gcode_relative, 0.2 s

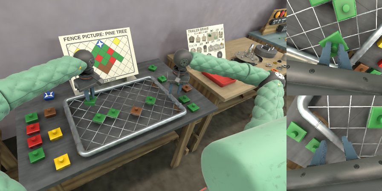R 549 -422 105, 0 1 -100, 70 71 0, 36. L 774 -31 121, 0 0 -100, -5 100 0, 16. Base. Camera 143 245 710, 53 -55 -65, -68 -73 7

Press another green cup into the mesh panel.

T1 G91 G1 X-13.1 Y-42.5 Z-2.0 A0.1 B-0.1 C-6.0 S36.3
T2 G91 G1 X-12.2 Y-41.6 Z-2.2 A0.0 B0.0 C-6.9 S0.3
